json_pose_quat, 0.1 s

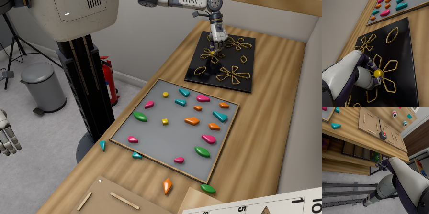R 190 -370 85, 0 0 -100, 100 0 0, 96, tips 15 -12 123, 21 106 124, 4 106 125, -13 107 122, -28 104 102. L 201 577 34, 0 -1 -100, -92 39 0, 11, tips 15 -28 125, 15 -63 125, 7 -45 63, -10 -43 56, -22 -42 51. Base. Camera 876 -247 724, -56 40 -73, 60 80 -2
{"right": {"position": [0.190, -0.370, 0.085], "rotation": [0.000, -0.707, -0.707, 0.000], "gripper": 0.096, "thumb": [0.015, -0.012, 0.123], "index": [0.021, 0.106, 0.124], "middle": [0.004, 0.106, 0.125], "ring": [-0.013, 0.107, 0.122], "little": [-0.028, 0.104, 0.102]}, "left": {"position": [0.201, 0.577, 0.034], "rotation": [0.004, 0.551, -0.835, 0.006], "gripper": 0.011, "thumb": [0.015, -0.028, 0.125], "index": [0.015, -0.063, 0.125], "middle": [0.007, -0.045, 0.063], "ring": [-0.010, -0.043, 0.056], "little": [-0.022, -0.042, 0.051]}, "base": [0.000, 0.000, 0.000]}

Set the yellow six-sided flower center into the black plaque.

{"left": {"position": [0.201, 0.577, 0.031], "rotation": [0.006, 0.551, -0.834, 0.005], "gripper": 0.015, "thumb": [0.015, -0.024, 0.125], "index": [0.015, -0.068, 0.126], "middle": [0.006, -0.045, 0.063], "little": [-0.021, -0.041, 0.051]}}
